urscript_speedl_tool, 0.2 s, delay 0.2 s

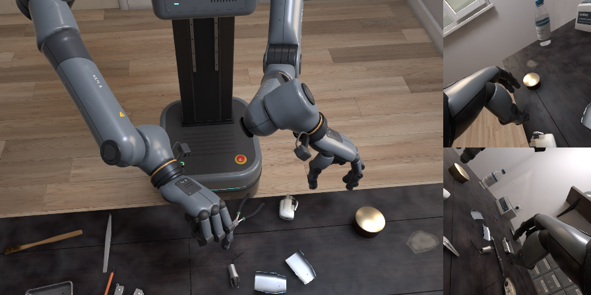R -18 698 316, 18 80 -58, 76 -48 -44, 19, tips 17 21 123, 26 71 125, 6 44 75, -13 40 67. L 228 702 451, 0 98 -20, -100 -2 -10, 58, tips 17 -10 124, 27 -84 125, 6 -84 125, -13 -40 67. Camera 806, 0 79 61, 100 0 0

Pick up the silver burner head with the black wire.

speedl(in_tool([0.028, 0.017, 0.053, -0.11, -0.12, -0.66]), a=5) # right
rq_move(203) # right
set_thumb([0.000, 0.000, 0.000]) # right
set_index([0.000, 0.000, 0.000]) # right
set_middle([0.000, 0.000, 0.000]) # right
set_ring([0.000, 0.000, 0.000]) # right
speedl(in_tool([0.000, 0.000, 0.000, 0.00, 0.00, 0.00]), a=5) # left
rq_move(101) # left
set_thumb([0.000, 0.000, 0.000]) # left
set_index([0.000, 0.000, 0.000]) # left
set_middle([0.000, 0.000, 0.000]) # left
set_ring([0.000, 0.000, 0.000]) # left
